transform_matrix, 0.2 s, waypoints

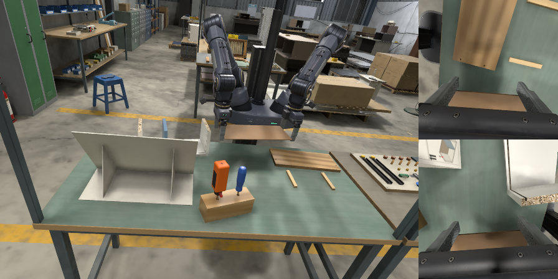R 465 -292 182, 1 1 -100, -99 -14 -1, 104. L 419 44 181, 0 0 -100, 99 14 0, 104. Base. Camera 1426 -420 682, -87 8 -49, 3 99 11
right matrix: 0.139 -0.990 0.006 0.465 -0.990 -0.139 0.009 -0.292 -0.008 -0.007 -1.000 0.182; gripper: 0.104
left matrix: -0.141 0.990 -0.003 0.419 0.990 0.141 0.003 0.044 0.003 -0.003 -1.000 0.181; gripper: 0.104
base: 0.000 0.000 0.000

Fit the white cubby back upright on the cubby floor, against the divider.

right matrix: 0.156 -0.988 -0.005 0.454 -0.987 -0.157 0.027 -0.325 -0.028 0.000 -1.000 0.190
left matrix: -0.158 0.987 0.005 0.403 0.987 0.158 -0.022 -0.004 -0.023 0.001 -1.000 0.190
